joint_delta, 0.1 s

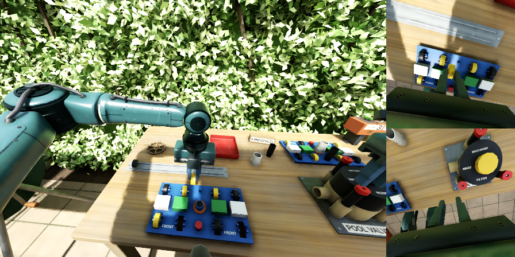R joints 137 88 -114 118 -78 108 34, 329 -406 195, 0 0 -100, -4 -100 0, 26. L joints 104 17 -99 103 102 -84 -97, 392 15 112, -1 4 -100, -3 -100 -4, 15. Torso joints 291. Base. Camera 119 4 461, 85 4 -53, 5 -100 0

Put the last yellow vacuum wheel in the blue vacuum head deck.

R499501500500499499500500 L500437507502508518563485 B500500500
